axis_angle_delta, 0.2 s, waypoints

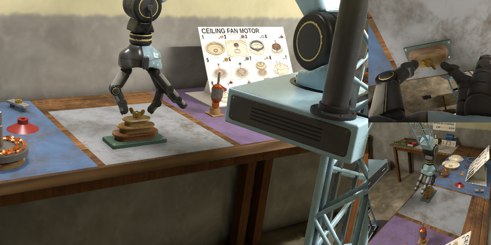R 518 156 106, -2 -2 -100, -50 -87 3, 54, tips 0 -40 176, 30 119 162, 0 38 178, -30 122 160. Camera -452 1152 540, 59 -74 -32, -75 -65 10

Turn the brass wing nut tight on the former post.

position: 0.2 -0.6 -0.1; rotation: 0.01 0.00 1.00 24.7; gripper: 5.5; thumb: 0.0 0.0 0.0; index: 0.0 0.4 -0.4; middle: 0.0 0.0 0.0; ring: 0.0 0.4 -0.4
